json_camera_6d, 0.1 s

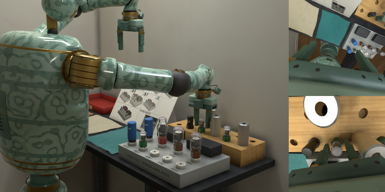R 242 118 1692, 1 97 24, 77 15 -63, 42. L -58 -202 1706, 1 97 24, 73 16 -67, 110. Base. Camera 624, 0 -97 -24
{"right": {"position": [0.242, 0.118, 1.692], "rotation": [0.644, -0.189, 0.741, 0.765, 0.150, -0.626], "gripper": 0.042}, "left": {"position": [-0.058, -0.202, 1.706], "rotation": [0.687, -0.179, 0.704, 0.726, 0.158, -0.669], "gripper": 0.110}, "base": [0.000, 0.000, 0.000]}

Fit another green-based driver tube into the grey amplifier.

{"right": {"position": [0.243, 0.119, 1.693], "rotation": [0.644, -0.190, 0.741, 0.765, 0.150, -0.627], "gripper": 0.042}, "left": {"position": [-0.058, -0.202, 1.706], "rotation": [0.687, -0.179, 0.704, 0.726, 0.158, -0.669], "gripper": 0.110}, "base": [0.000, 0.000, 0.000]}
